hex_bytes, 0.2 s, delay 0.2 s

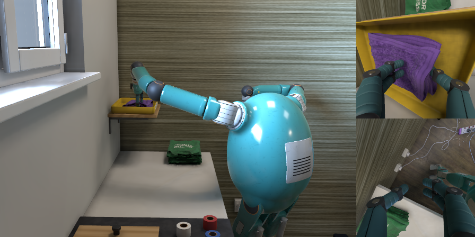R 417 509 2068, 0 100 0, 56 0 -83, 29, tips 0 -24 145, 12 22 147, -12 22 147. L -220 339 1958, -3 89 45, -2 45 -89, 47, tips 0 33 146, 12 -32 147, -12 -32 147. Base. Camera 702, 0 21 98, 100 -1 0

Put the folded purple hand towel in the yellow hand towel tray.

800800800800800800C508008008008008008008008008008097FB8087CC7D181880E8008218008007EB8008007E6800800800800
